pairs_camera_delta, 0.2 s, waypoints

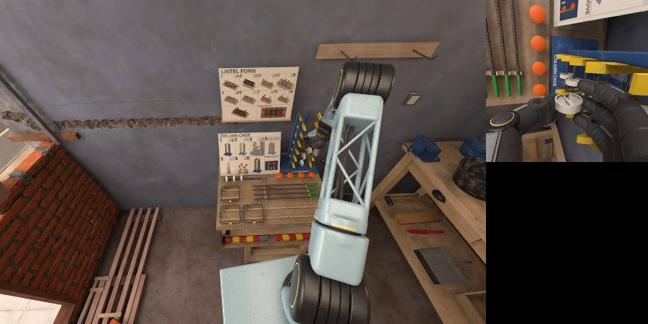R 416 -73 1189, -3 43 90, -5 -90 43, 39, tips 0 -30 175, 30 24 177, 0 32 179, -30 22 177. Base. Camera 1079, 0 -68 -74

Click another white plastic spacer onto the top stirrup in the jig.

position x=-2 y=-27 z=+23 rotation rx=+0.2 ry=+0.4 rz=-0.2 grip=-14 thumb thumb_x=+0 thumb_y=+7 thumb_z=-1 index index_x=+0 index_y=+0 index_z=+0 middle middle_x=+0 middle_y=-11 middle_z=-3 ring ring_x=+0 ring_y=+0 ring_z=+0 | base forward=+0 left=+0 turn_left=+0.0
